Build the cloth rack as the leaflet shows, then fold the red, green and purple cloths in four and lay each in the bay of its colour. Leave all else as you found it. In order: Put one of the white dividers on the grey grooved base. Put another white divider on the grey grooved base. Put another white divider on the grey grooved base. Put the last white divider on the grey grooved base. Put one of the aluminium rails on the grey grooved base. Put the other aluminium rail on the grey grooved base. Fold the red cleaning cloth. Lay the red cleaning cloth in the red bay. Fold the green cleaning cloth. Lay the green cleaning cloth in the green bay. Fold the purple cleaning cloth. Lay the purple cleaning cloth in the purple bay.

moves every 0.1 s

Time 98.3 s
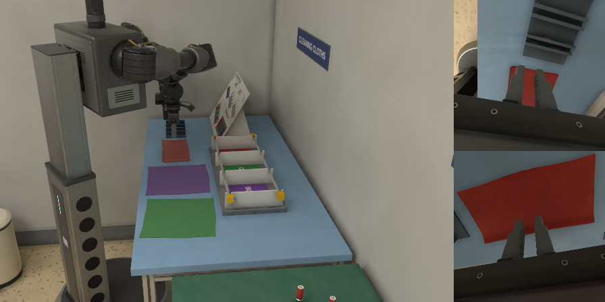C524 R442697724500600500514500401016e478598685 L430691764500600500599500514016e384595792

hold
R500500500
hold
L500500499
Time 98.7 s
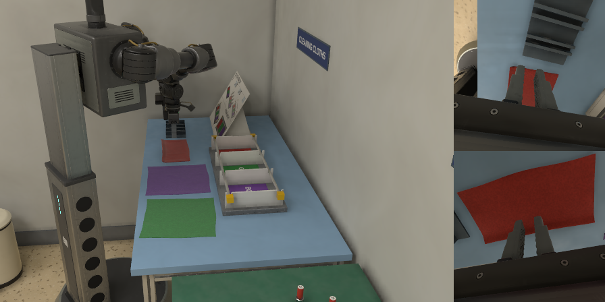C524 R442697724500600500514500401016e478598685 L430691764500600500599500514016e384595792

hold
hold
hold
R500516498500499500540e499520497
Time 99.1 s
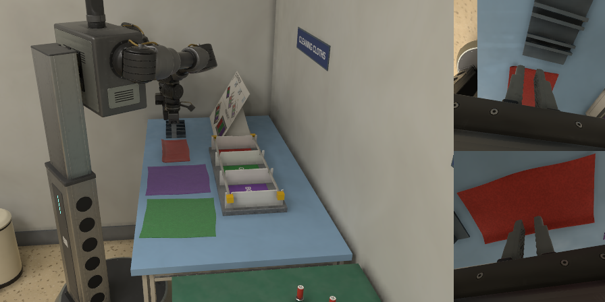C524 R442698724500600500514500401016e478598685 L430691764500600500599500514016e384595792

R499532496500499500540e498533494
R499539496500500500540e495541492
R500534498501500499539e494533493 L500500500
R500525499
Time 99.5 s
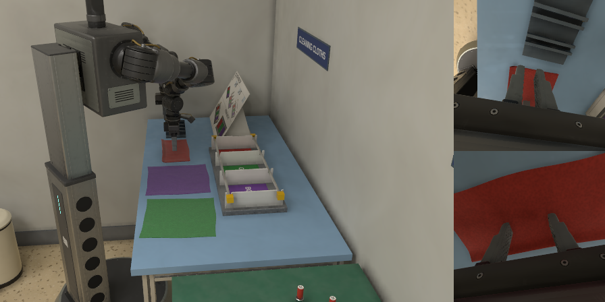C524 R442712722500600500514500401062e476612682 L430691764500600500599500514016e384595792

R500515499
R500506500500500500500
hold
hold
hold
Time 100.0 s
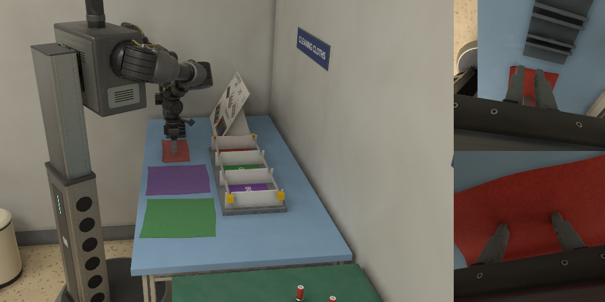C524 R442714722500600500514500401065e475614682 L430691763500600500599500514016e384595792

R500502500500500500490
R500502500500500500490
R500502500500500500490
R500502499500500500490
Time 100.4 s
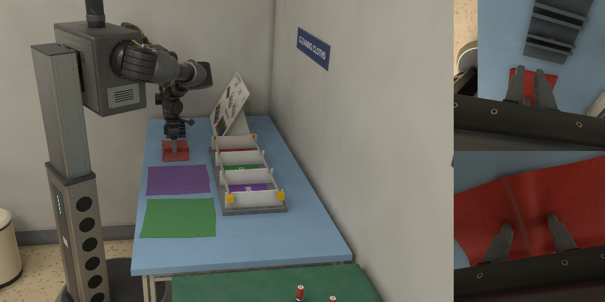C524 R442714723500600500515500401047e475614682 L430691763500600500599500514016e384595792

R500502499500500500490
R500502499500500501490
R500502500500500501490
R500502500500500500490
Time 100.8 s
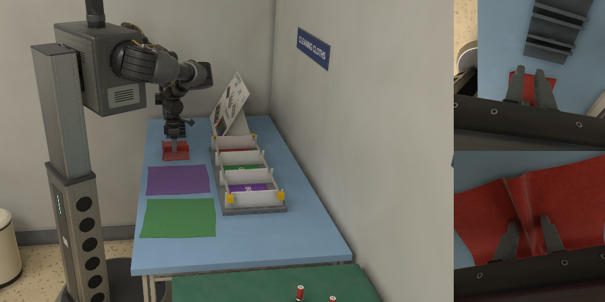C524 R442714723500600500515500401027e475614682 L430691763500600500599500514016e384595792

R500502500500500500490
R500502499500500500490
R500502499500500500490
R500502499500500500492
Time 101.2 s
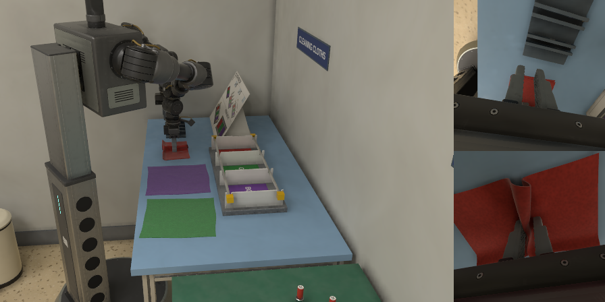C524 R442714723500600500515500401008e475614682 L430691763500600500599500514016e384595792

R500502500500500500493
R500502500500500500497
hold
hold
R501503499
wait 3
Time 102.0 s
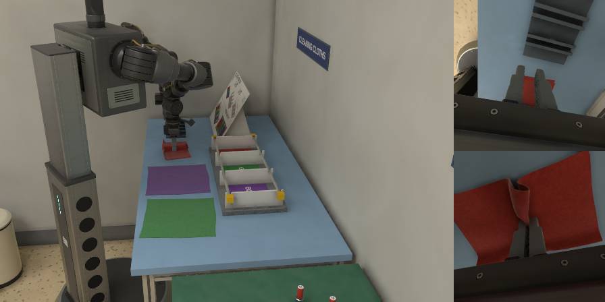C524 R442714723500600501515501401003e475614682 L430691763500600500599500514016e384595792

R501497499
R501489499
R500473500
R501460500
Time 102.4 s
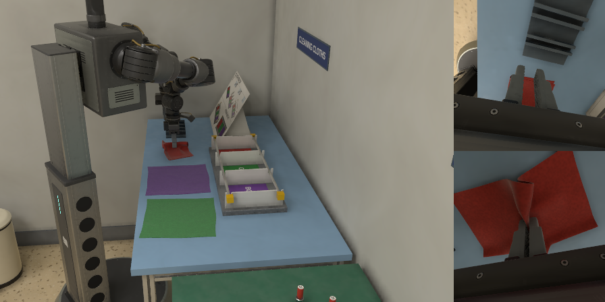C524 R442707723500600501515501401003e477611682 L430691764500600500599500514016e384595792

R505453499503500501500
R511453499507500501500
R520455499512501502500
R527458499516501502500
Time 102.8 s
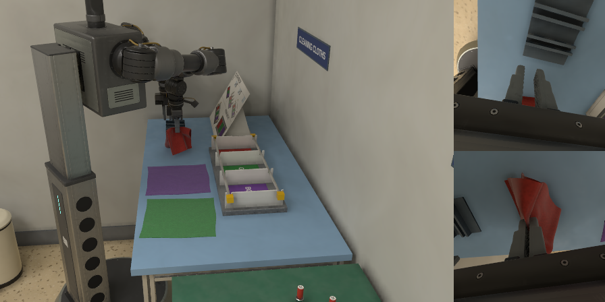C524 R446690722499599510514510402003e489599677 L430691764500600500599500514016e384595792

R533461497518501503500
R538465496518500503500e549482453
R546472495516500503500
R551479494514500502500
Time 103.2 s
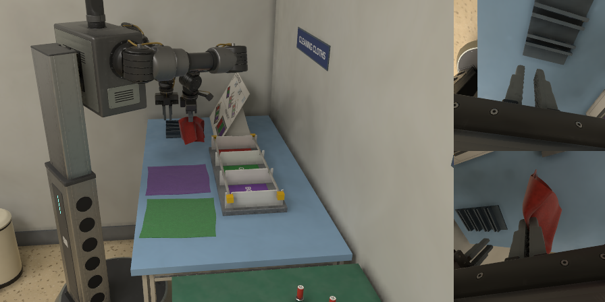C524 R465675721496593537513537408003e508592658 L430691764500600500599500514016e384595792

R555485493513501502500
R556489492512501502500
R556491491510500502500
R555491491510500502500
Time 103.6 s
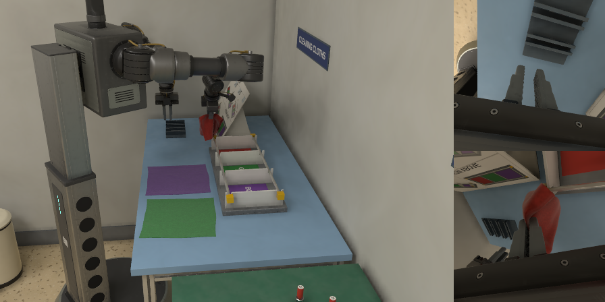C524 R488670717494586551511551415003e521594633 L430691763500600500599500514016e384595792

R556492491510500502500e515502445
R554494491510500502500
R549503489509500501500
R539517487508501501500
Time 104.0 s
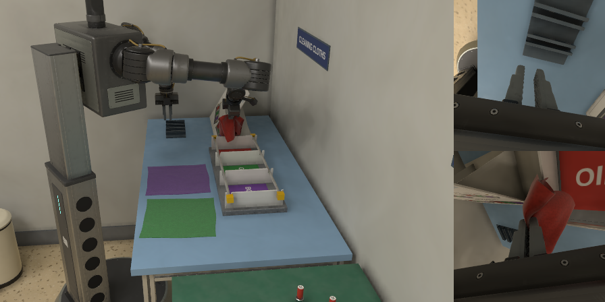C524 R509670712492578561510562422003e526596613 L430691763500600500599500514016e384595792

R524529487
R511535487
R503535487
R501532485
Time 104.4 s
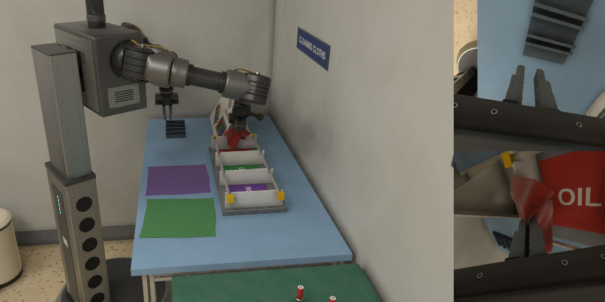C524 R513683707492577564509564424003e524605606 L430691764500600500599500514016e384595792

R501529483
R502526481
R502524482e497510488
R502522483e497509489
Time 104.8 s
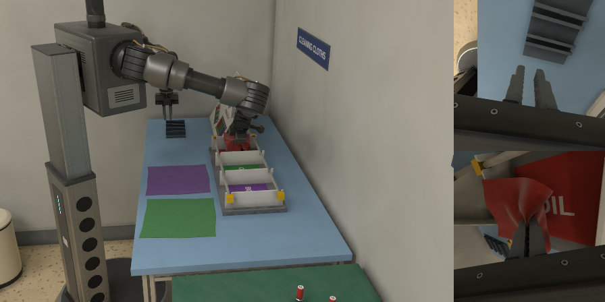C524 R514694700492577564509564424003e523611600 L430691763500600500599500514016e384595792

R502522484e497509489
R502519485
R501512490
hold
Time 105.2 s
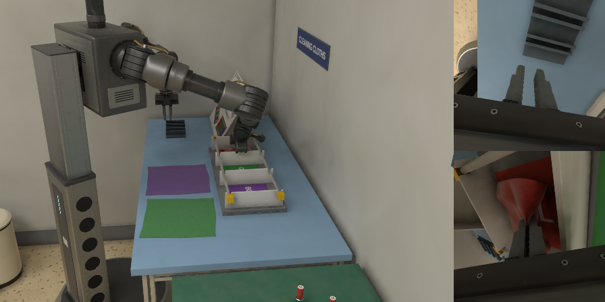C524 R515701695492577564509564424003e522614597 L430691763500600500599500514016e384595792

hold
R500500500
hold
hold
R500500500500500500513 L500500500500500500516
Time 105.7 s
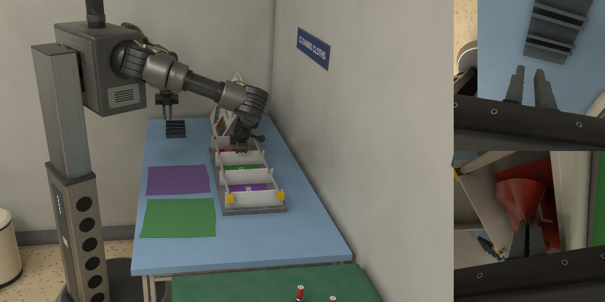C524 R515701695492577564509564424003e522614597 L430691764500600500599500514016e384595792

hold
hold
hold
hold
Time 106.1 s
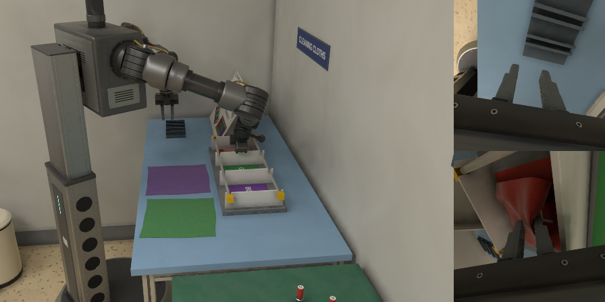C524 R515701695492577564509564424016e522614597 L430691764500600500599500514032e384595792

R500495496 L502500491500496500500
R501488490 L505499477500490500500
R502483486 L508499467500486500500
R503481484 L509499465500485500500
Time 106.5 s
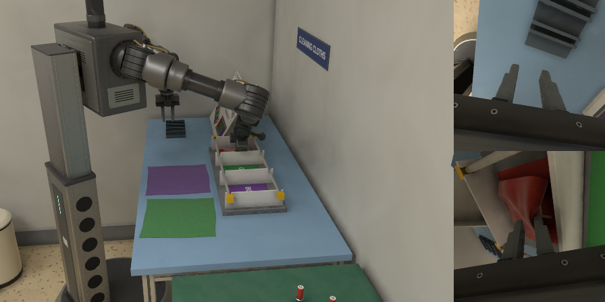C524 R515697691492577564509564424016e522612593 L432691756500600500597500525032e389596790

R502477486 L509499465500484500500e529498486
R501471489 L508499466500484501500e532493484
R497469492497502501500 L509499466500484500500e531495483
R491474493492505503500 L509499466500485500500
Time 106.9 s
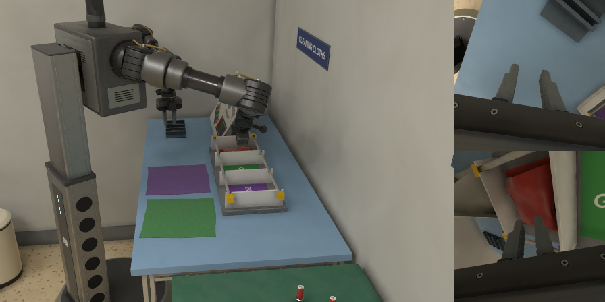C524 R515686686493577563508563423016e523604586 L436691742500600500589500546032e401595784

R485484493487507504500 L508499466500485500500e529500480
R482496494483509505500 L508499466500485500500e531493478
R480505494482511505500 L509499466500484500500e529495478
R480509494482512504500 L509499466500484500500e526503477
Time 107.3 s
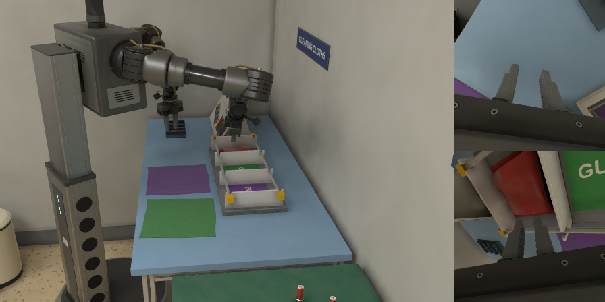C524 R509683684494588547494546412016e525598595 L439690727500600500576500565032e413594775

R480510493481512503500 L509499465499484500500e524505476
R481509494481512502500 L508499465499485500500e526498473
R480509494482513501500 L508499465500485500500e528493470
R480509494482513500500 L509499466500484500500e525498470
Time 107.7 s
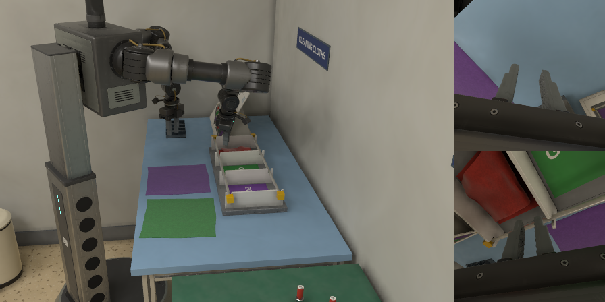C524 R501686681497597524476523406016e526596612 L442690713500600500560500580032e424594764

R480509493482513499500 L509499466500484500500e521503472
R481508493482513499500 L508499466500484500500
R485506495487510499500 L506500475500489500500
L503500487500495500500
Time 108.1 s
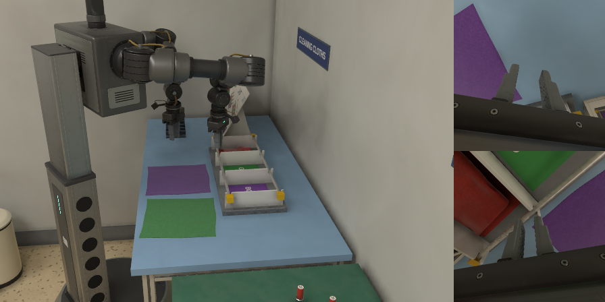C524 R493690679500600502460502408016e522596630 L446690700500600500542500591032e431596753

R498501499498501500500
hold
hold
hold
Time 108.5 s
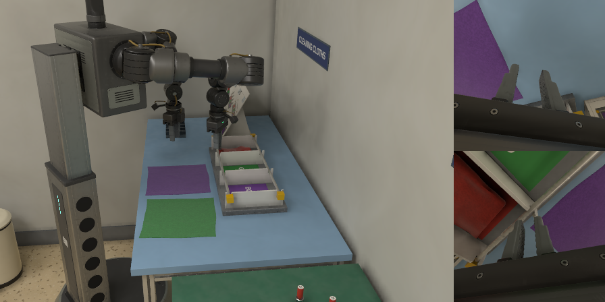C524 R493690678500600500459500409016e522596631 L446690699500600500541500591032e432596752

B500500495
B500500487
B500500476
B500500467
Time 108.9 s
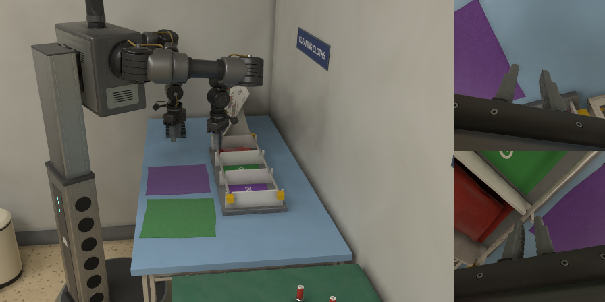C524 R494690676500600500457500410016e521596626 L447690698500600500543500590032e435596750

B500500459
R500500498 B500500451
B500500444
L500499499 B500500437
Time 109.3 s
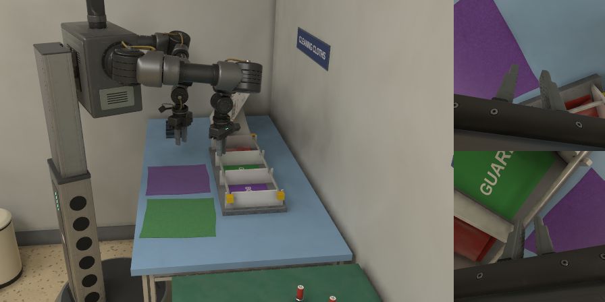C524 R497690657500600500444500417016e517596606 L455690686500600500557500582032e450596741

B500500432
B500500427
B500500423
B500500420
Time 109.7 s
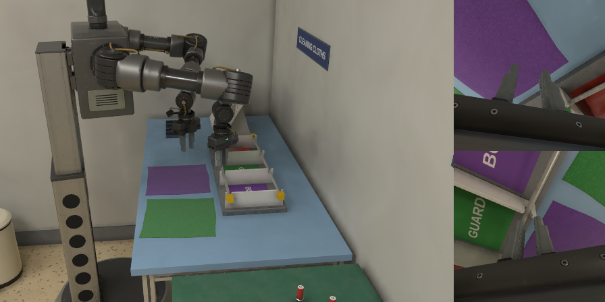C524 R498690631500600500427500432016e506596576 L462690668500600500573500568032e470596722

B500500418
L500500500 B500500417
B500500418
B500500419
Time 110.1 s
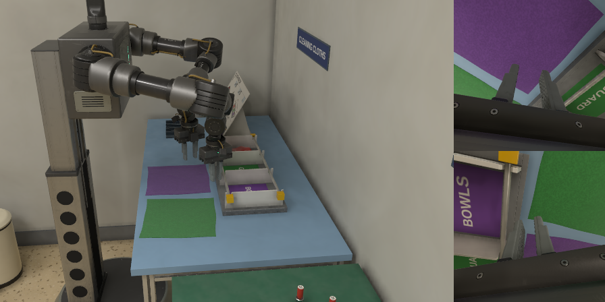C524 R491690602500600500413500451016e486596547 L466690647500600500588500548032e486596698

L499500500 B500500421
B500500424
B500500429
B500500436
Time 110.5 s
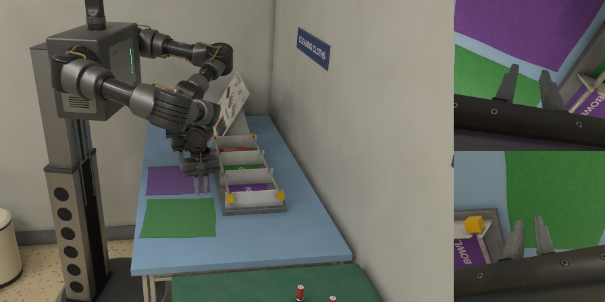C524 R479690577500600500404500472016e462596525 L465690626500600501596500527032e496596671

B500500441
B500500447
L500500501 B500500456
B500500464
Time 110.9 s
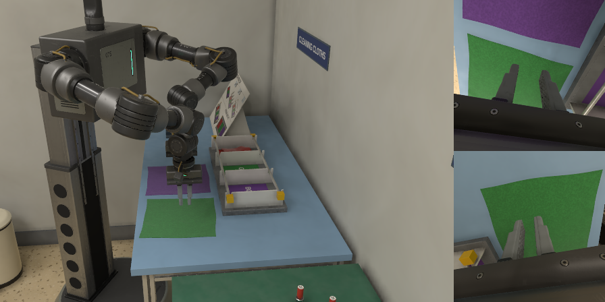C524 R467690562500600500401500488016e442596513 L461690613500600500599500511032e499596652

B500500473
R501499501 B500500482
R501499502 L501500502 B500500492
hold
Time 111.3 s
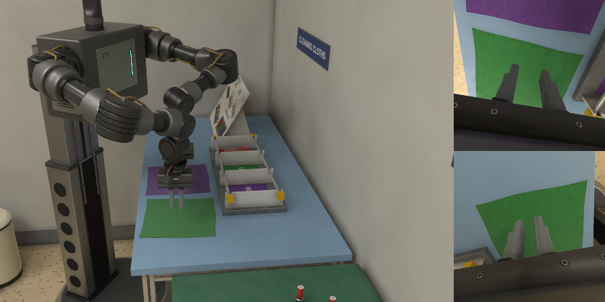C524 R463690557500600500400500494016e434596509 L459690608500600500600500506032e500596645

R501500501
hold
hold
hold
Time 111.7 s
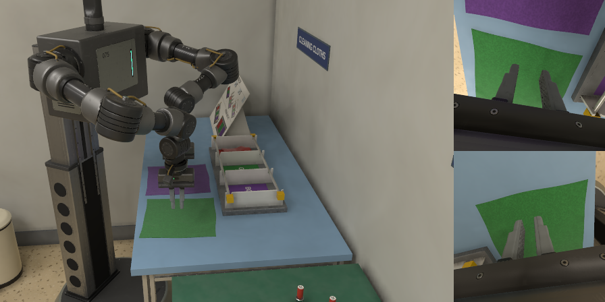C524 R463690557500600500400500494016e435596510 L460690609500600500600500506032e500596645

R499516498500500500516 L499516500
R499532497500501500500 L499532501
R499541496 L499540501500501500500
R500539497 L500538499
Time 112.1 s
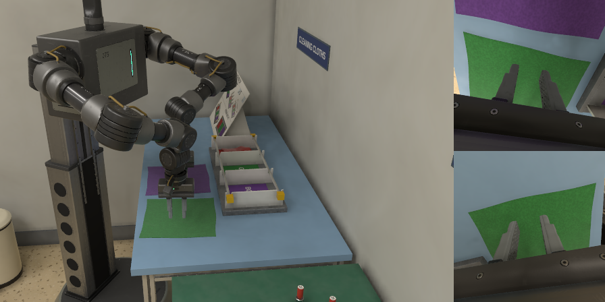C524 R463700556500600500400500495032e434604510 L459700609500600501600500505032e498604646

R499536498 L500535500
R499531499 L499531500
R499523500 L499523501e496514501
R500514500 L500515500
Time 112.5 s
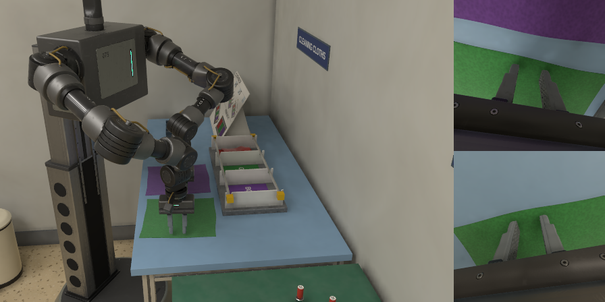C524 R462713555500600500400500495032e432613513 L459713609500600501600500505032e496614646

R500506500
R500502500
L500502500
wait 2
R500503500500500500490 L500502500500500500490
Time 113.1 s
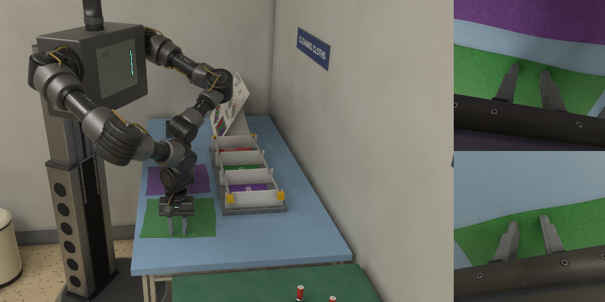C524 R462715555500600500400500495032e432614513 L459715609500600500600500505032e495614646

R500503500500500500490 L500502500500500500490
R500503500500500500490 L500502500500500500490
L500502500500500500490
R500503500500500500490 L501502500500500500490
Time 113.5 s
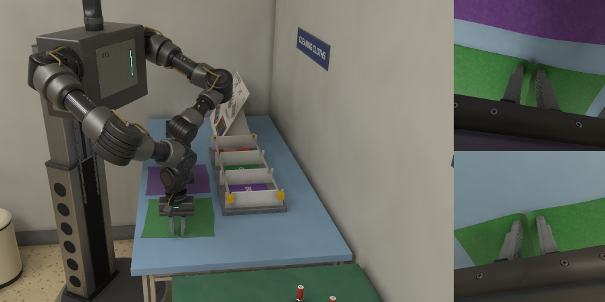C524 R463715555500600500400500495023e433614513 L459715609500600500600500505013e495614646

R500503500500500500490 L501502500500500500490
R500503500501500500490 L501502500500500500495
R500503500501500500495
L500502500500500500503
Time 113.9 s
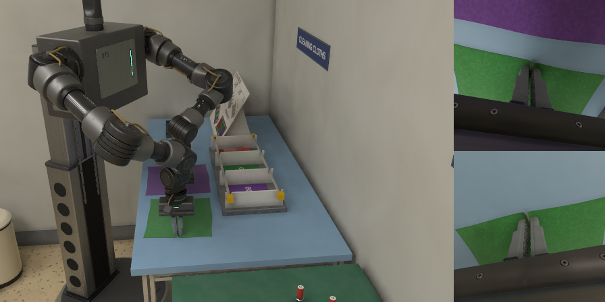C524 R463715555501600500400501495006e432614513 L459715609500600500600500505005e495614646

hold
hold
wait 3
R500503500500500501495 L501502500500500501495
hold
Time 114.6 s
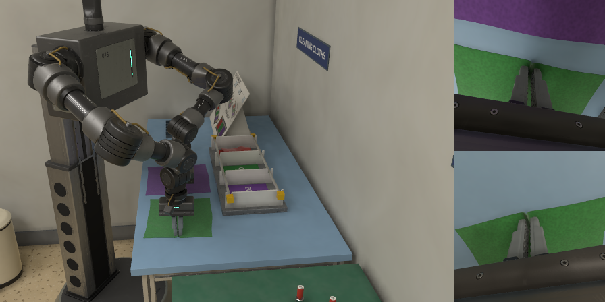C524 R463715555500600500400500495003e433614513 L459715609500600500600500505007e495614646

L501502500500500500500
hold
L500502500
hold
R500501500 L501498500
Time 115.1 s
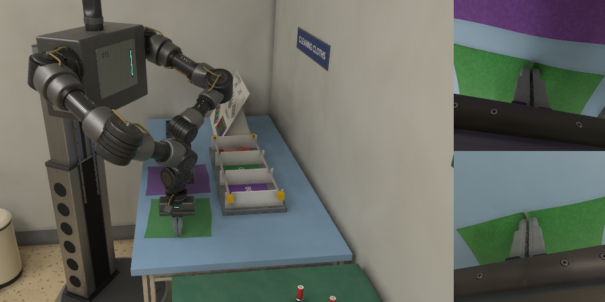C524 R463715555500600500400500495002e433614513 L459715609500600500600500505002e495614646

R500498500 L502492500
R501494500 L504483500
R501491500e502492499 L506474501
R503485500e503487498 L510469501
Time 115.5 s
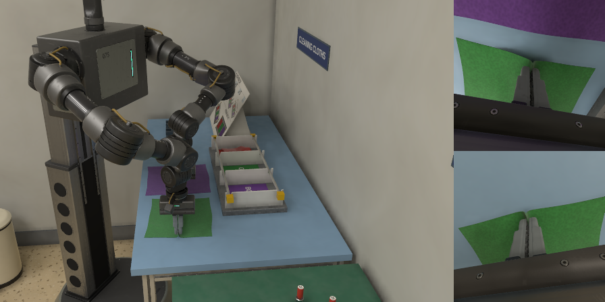C524 R463713555500600500400500495002e433612513 L461708608500600500600500505002e498610647

R506475501e505481498 L514466502
R511467501 L517466502
R516463501 L518465502
R520461501 L519465501
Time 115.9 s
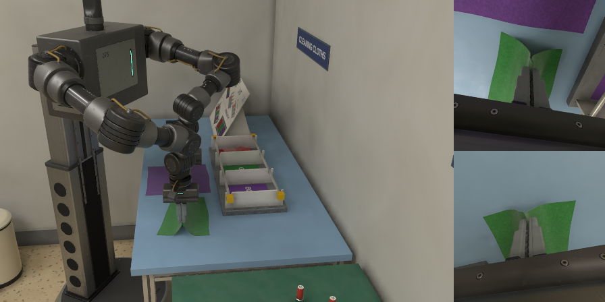C524 R467700556500600500400500495002e435603512 L467694609500600500600500505002e502598650

R521461501 L520465502e509467510
R518466501e509472505 L511478501e505479505
R512474501e509472506 L497499500
R503490500e504483503 L486516499
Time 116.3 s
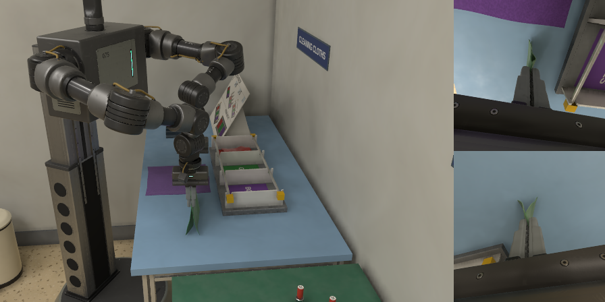C524 R474686556500600500400500495002e439592514 L471685609500600500600500505002e504591653

R491510499500500500500e498502498 L481523498
R482523498e493515494 L481523498
R478526498e491518492 L479523499
R478524499e491518493 L479521499
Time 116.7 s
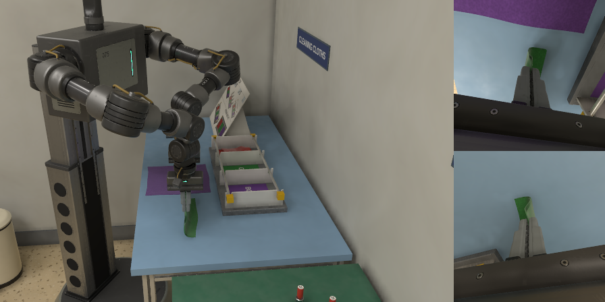C524 R469693556500600500400500495002e437595513 L464695609500600500600500505002e501599648

R476523499e490517492 L478521499
R476522499e488520492 L478520499
R476522499e487521492 L478520499
R477522498e487521493 L479520499
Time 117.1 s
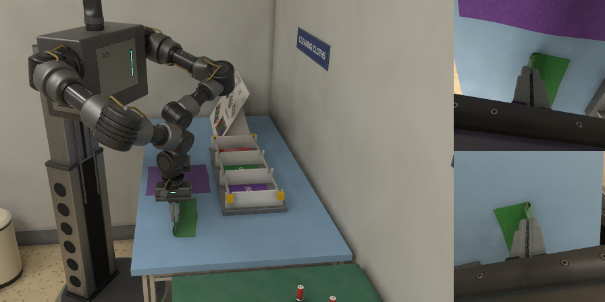C524 R459702555500600500400500495002e433603509 L455703608500600500600500505002e496607643

R478522498e488518494 L481519499
R479521499 L482518499
R481520500 L483518499
R486515499 L487514500
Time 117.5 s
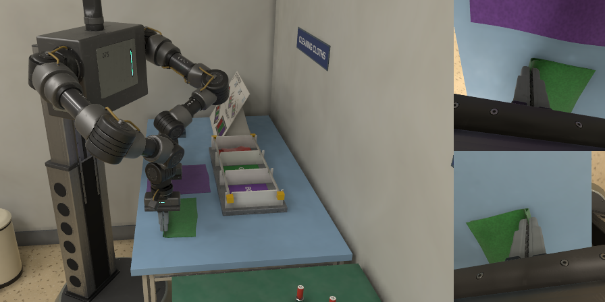C524 R451711555500600500400500495002e428610508 L447711608500600500600500505002e491615640

hold
R498502500 L499501500
hold
hold
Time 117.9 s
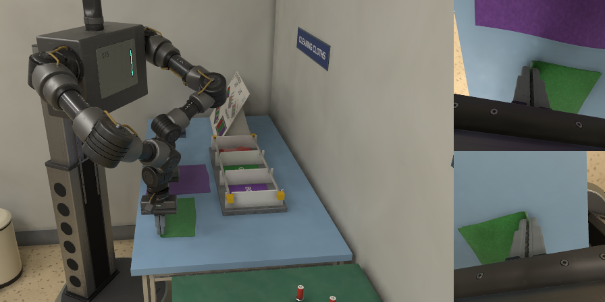C524 R449713555500600500400500495002e427612507 L445713608500600500600500505002e490616639

R500500500500500500514 L500501500500500500514
hold
hold
hold
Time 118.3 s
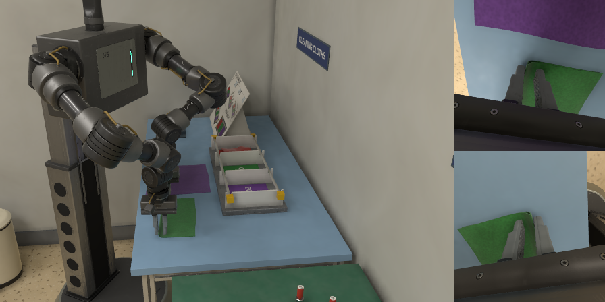C524 R449713555500600500400500495016e427612507 L445713608500600500600500505016e489616639

R499500500 L498499500
R489499500 L489498500
R481496499 L480496498500501500500
R484484496 L485485494500508500500
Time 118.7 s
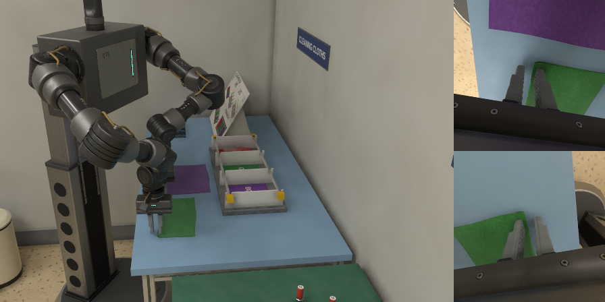C524 R444712554500600500400500495016e425612506 L440712607500600500600500503016e487617637

R496471492 L498474489500518500500
R512465484 L512476482500532500500e503469489
R525466476 L520484477500543500500e502470490
R531466470 L524489473500548500500e500474491
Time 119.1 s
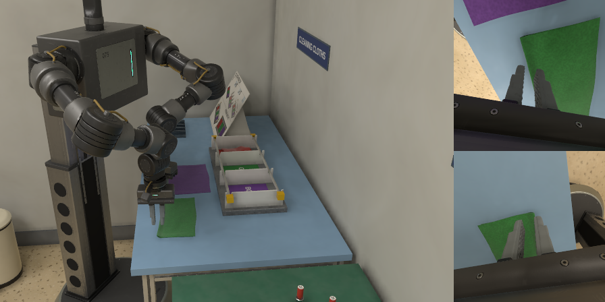C524 R450698547500600500400500495016e423602501 L445703600500600500590500456016e488606632

R529469470 L523490472500549500500e500484495
R518480481 L523491472500550500500e499487495
R506492493 L523490473500550500500e499492497
L523490473500549500500e496492494
